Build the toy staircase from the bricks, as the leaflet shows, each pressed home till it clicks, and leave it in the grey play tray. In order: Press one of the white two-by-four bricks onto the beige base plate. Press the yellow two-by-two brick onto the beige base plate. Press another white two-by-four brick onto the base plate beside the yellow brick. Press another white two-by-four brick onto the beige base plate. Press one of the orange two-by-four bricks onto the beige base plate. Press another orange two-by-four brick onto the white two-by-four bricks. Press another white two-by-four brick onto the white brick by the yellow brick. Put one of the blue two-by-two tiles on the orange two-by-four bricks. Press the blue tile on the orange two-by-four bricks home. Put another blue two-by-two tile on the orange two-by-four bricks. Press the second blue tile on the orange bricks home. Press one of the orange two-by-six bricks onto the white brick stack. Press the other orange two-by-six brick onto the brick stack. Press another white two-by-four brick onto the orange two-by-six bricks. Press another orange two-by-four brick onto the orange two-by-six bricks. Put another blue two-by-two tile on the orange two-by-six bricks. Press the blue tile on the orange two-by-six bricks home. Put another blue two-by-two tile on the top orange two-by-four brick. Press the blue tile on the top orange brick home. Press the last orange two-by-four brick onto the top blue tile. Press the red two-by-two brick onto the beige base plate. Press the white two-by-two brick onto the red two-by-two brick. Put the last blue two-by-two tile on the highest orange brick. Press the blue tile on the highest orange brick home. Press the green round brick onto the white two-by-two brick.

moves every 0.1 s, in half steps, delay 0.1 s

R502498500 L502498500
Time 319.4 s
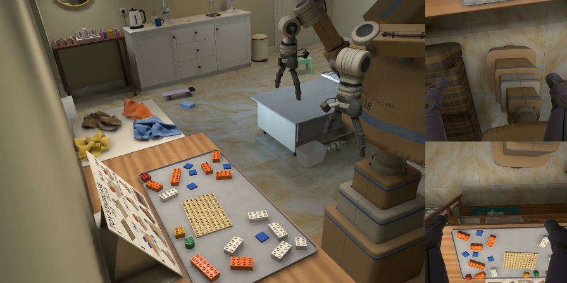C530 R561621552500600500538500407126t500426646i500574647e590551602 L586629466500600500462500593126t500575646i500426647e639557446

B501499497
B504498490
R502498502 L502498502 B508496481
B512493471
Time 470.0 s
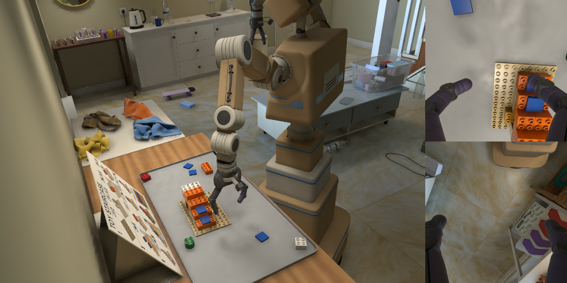C530 R548615699500600500443500418126t500426646i500574647e603547705 L502681459500600501413500450068t500549646i500464638e512567498

L589530440498490498500t500492491i500502497
L570534452498492498500t500490488
L551536466498494500500t500489493i500504499
L529530484t500489500i500513496
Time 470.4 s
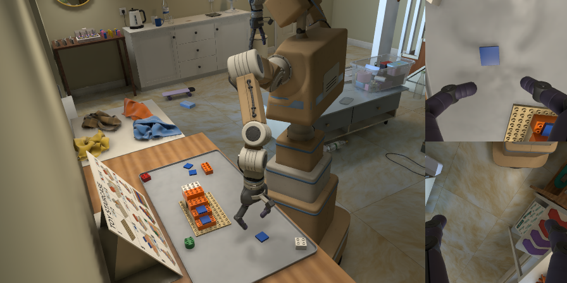C530 R548615699500600500443500418126t500426646i500574647e603547705 L520688447500600501417500445051t500537637i500470630e520577489

L513520493t500501500i500500501
L506510498t500502496i500497501
L502502500t500501494
hold
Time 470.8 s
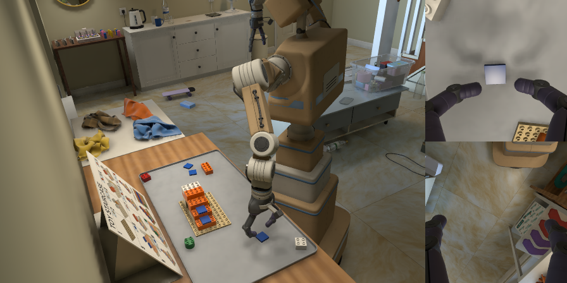C530 R548615699500600500443500418126t500426646i500574647e603547705 L523694444500600500417500444042t500532634i500473630e522582486

Lt500499499
Li500499500
hold
L502500502
L502514502
L502526502
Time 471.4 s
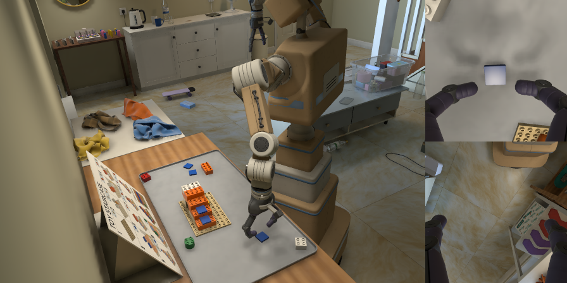C530 R548615699500600500443500418126t500426646i500574647e603547705 L524694444500600500417500444044t500531630i500470630e522583486

L500532500e511522491
L502530500e525518488
L502520502e525512490
L502510502e516506495
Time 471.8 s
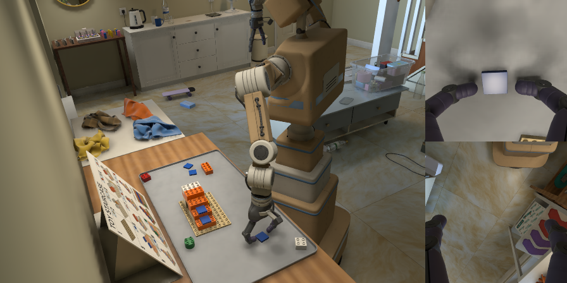C530 R548615699500600500443500418126t500426646i500574647e603548705 L523701444500600500417500444044t500531630i500470630e524587484

L502504502e506504498
Le500506498
hold
hold
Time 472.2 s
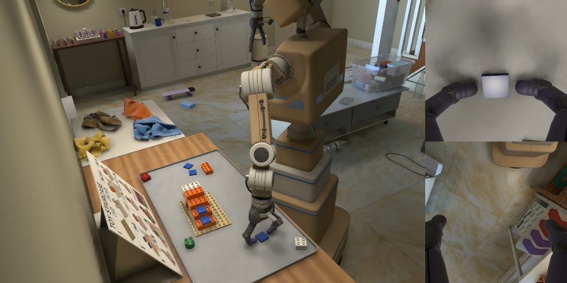C530 R548615699500600500443500418126t500426646i500574647e603547705 L524702445500600500417500444044t500531630i500470630e527588483

Lt500491500i500506501
Lt500487500i500511501
hold
Lt500492501i500511501
Lt500502499i500504498
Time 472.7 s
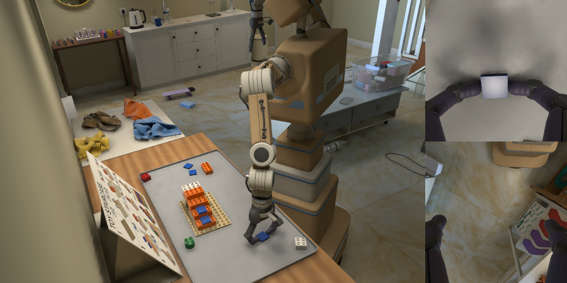C530 R548615699500600500443500418126t500426646i500574647e603547705 L524702445500600500417500444028t500521630i500476630e527588483

L500502502500500500500t500496496i500514493
Lt500490492i500522487
Lt500488493
L500494500t500485493i500523488
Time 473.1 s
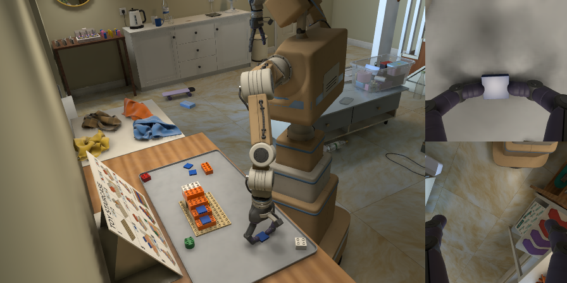C530 R548615699500600500443500418126t500426646i500574647e602547705 L524703445500600500417500444026t500521628i500478629e526588483

L498478500i500524488
L492458505
L472436520500504500500
L443428537500506500500
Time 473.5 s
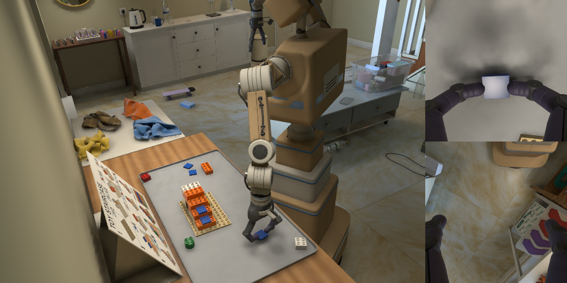C530 R548615699500600500443500418126t500426646i500574647e603548705 L523699445500600500417500444026t500521629i500479629e526584484

L416440551502510500500
L399456561502512500500
L393464563502512500500
L393464563502512502500
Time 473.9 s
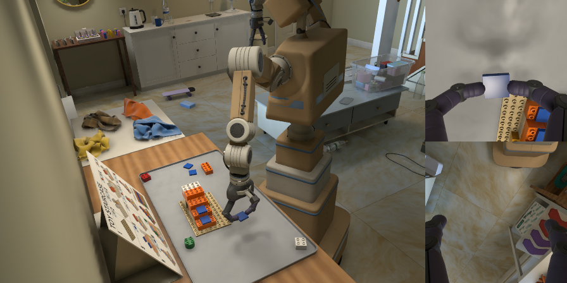C530 R548615699500600500443500418126t500426646i500574647e603547705 L506686455501600499414500449025t500521630i500479630e518572492

L399466563502512502500
L403466560500512502500t500484490
L418474551500510500500
L433482542502506500500
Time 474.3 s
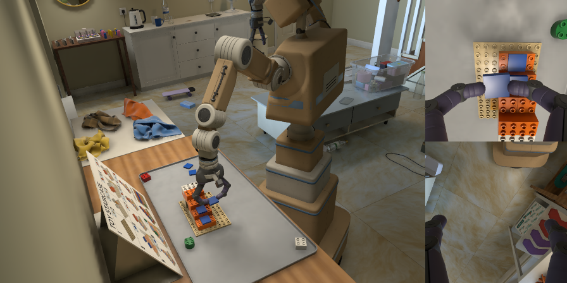C530 R548615699500600500443500418126t500426646i500574647e603547705 L484679468500600499410500457025t500522630i500480630e510566500

L456494526502504502500
L479504514
L493504507500502502500
hold
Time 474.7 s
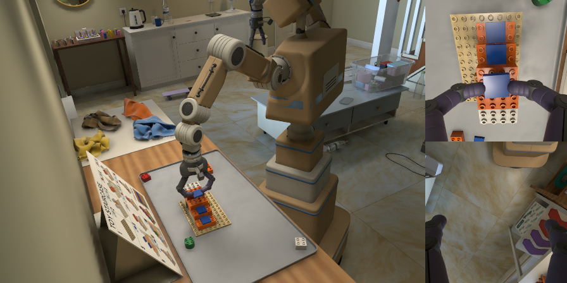C530 R548615699500600500443500418126t500426646i500574647e603547705 L473678474500600500408500460025t500522630i500480630e506567502

hold
hold
L504502502
L504510502500502500500
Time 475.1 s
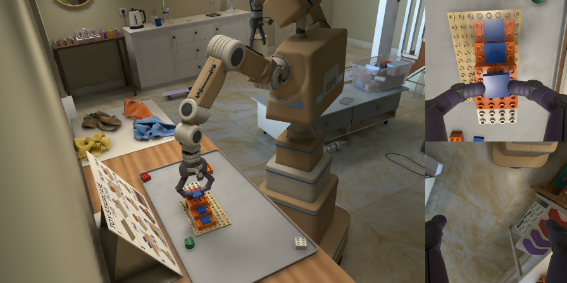C530 R548615699500600500443500418126t500426646i500574647e603547705 L472679475500600500408500461025t500522630i500480630e506567502

L504518502
L502520502
L502516502
L502510500
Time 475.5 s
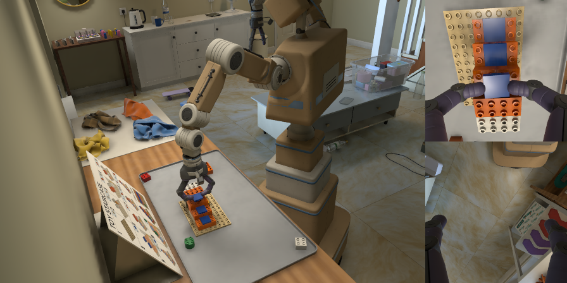C530 R548615699500600500443500418126t500426646i500574647e603547705 L473683475500600500408500462025t500522630i500480630e504570501

hold
L502498502
hold
hold
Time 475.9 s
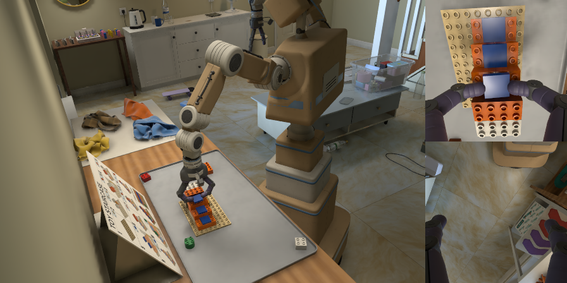C530 R548615699500600500443500418126t500426646i500574647e603547705 L472684475500600500408500462025t500522630i500480630e504571501

hold
L502498500
L502500500500498500500
L502502502
hold
L504502500
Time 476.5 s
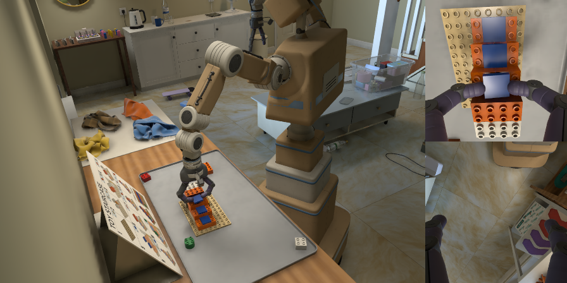C530 R548615699500600500443500418126t500426646i500574647e603547705 L472685475500600500408500461025t500522630i500480630e504571501

L504506500
hold
hold
L504498500t500487493i500518491
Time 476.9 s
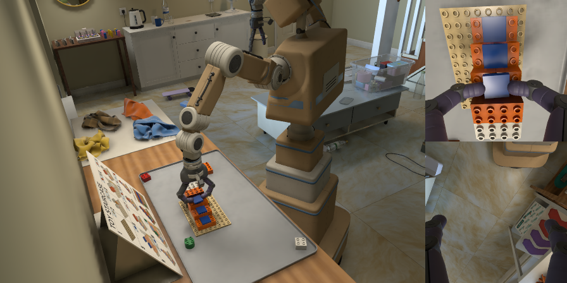C530 R548615699500600500443500418126t500426646i500574647e603547705 L472685475500600500408500461025t500521630i500479630e504572500

L504492500t500496498i500507498
L504486500t500501500i500499500
L500482500t500503500i500497500
L490484497t500505500i500495500
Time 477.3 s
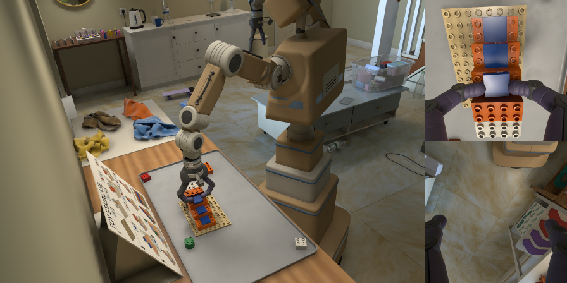C530 R548615698500600500443500418126t500426646i500574647e603547705 L472684475500600500408500461026t500522630i500480630e504571501

L477488492
L477496490
L485504493
L494514495i500499501
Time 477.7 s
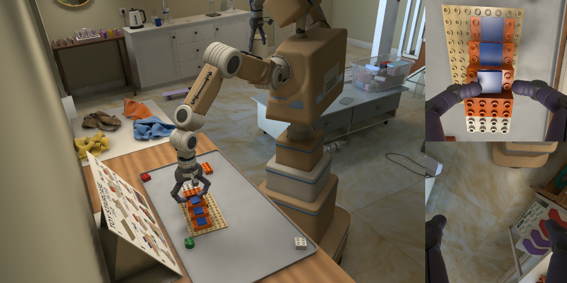C530 R548615699500600500443500418126t500426646i500574647e603547705 L468683473501600500408501461035t500527630i500475630e502573501

L500518500
L502516500
L500518500i500498502
Li500497504
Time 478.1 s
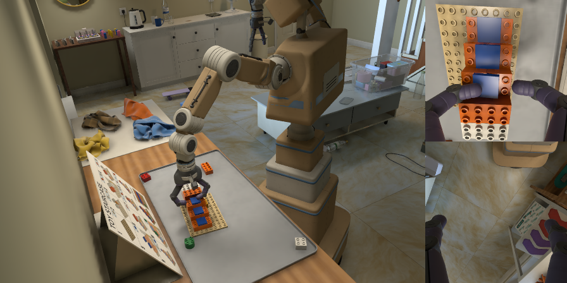C530 R548615699500600500443500418126t500426646i500574647e603547705 L468686473501600500408501461034t500527630i500476627e501575500

L500508500i500497506
L500490500i500497507
L500474500i500496508
L502476502
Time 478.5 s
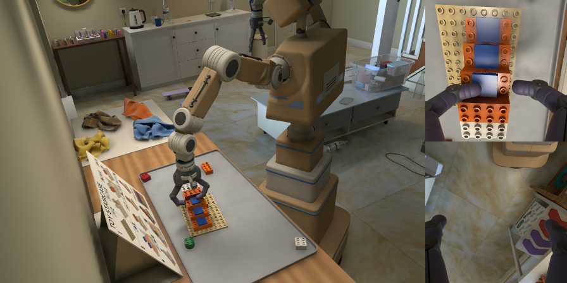C530 R548615699500600500443500418126t500426646i500574647e603547705 L467684473501600500408501461036t500527630i500474631e501575500

Li500500501
Li500502498
Li500502497
L504496500t500498500i500505498
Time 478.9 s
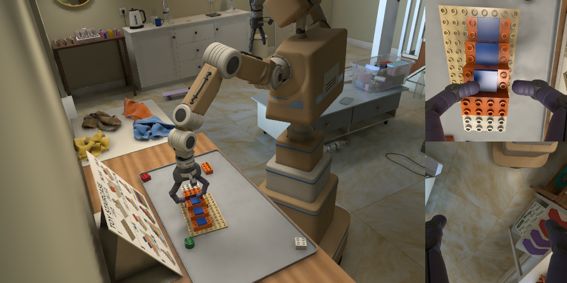C530 R548615699500600500443500418126t500426646i500574647e603547705 L467682473500600500408500461037t500527630i500473633e502573501

L516494505t500488500i500514499
L535490513
L533490513t500491500i500508499
Lt500497500
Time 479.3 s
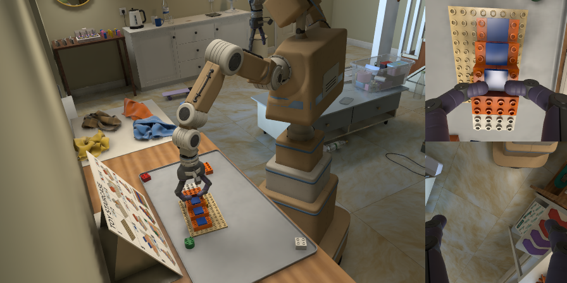C530 R548615699500600500443500418126t500426646i500574647e603547705 L471681475500600500408500461015t500517630i500485631e504570501

Lt500501498i500508496
Lt500499500i500502500
Lt500501500i500501500
Lt500494497i500508496
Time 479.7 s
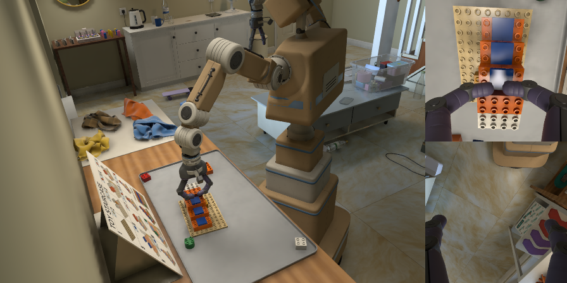C530 R548615699500600500443500418126t500426646i500574647e603547705 L472681475500600500408500461009t500515630i500489629e505569501

Lt500499500i500501500
Lt500496499i500506498
Lt500500502i500495503
hold
Lt500501501
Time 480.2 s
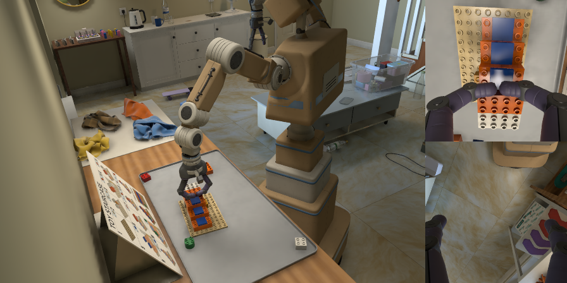C530 R548615699500600500443500418126t500426646i500574647e603547705 L472681475500600500408500461002t500512629i500493628e505569501

hold
hold
L504502500
L502510500
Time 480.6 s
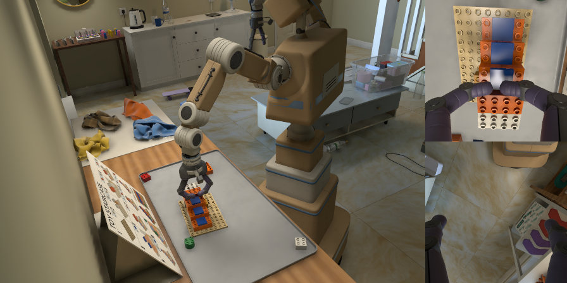C530 R548615699500600500443500418126t500426646i500574647e603547705 L472681475500600500408500461008t500513630i500488630e505569501

L502514500
L502514502
L504510502
L504506502
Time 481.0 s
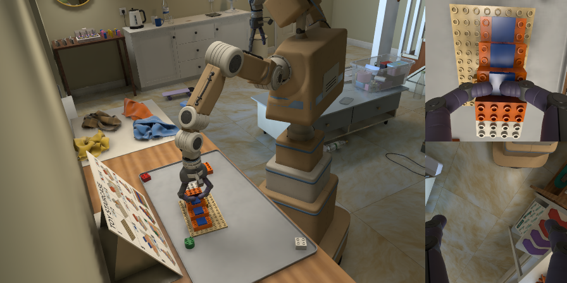C530 R548615699500600500443500418126t500426646i500574647e603547705 L472685475500600500408500461007t500512629i500488630e504571500

L504506502
L504508500t500501502
hold
Lt500501503i500499502
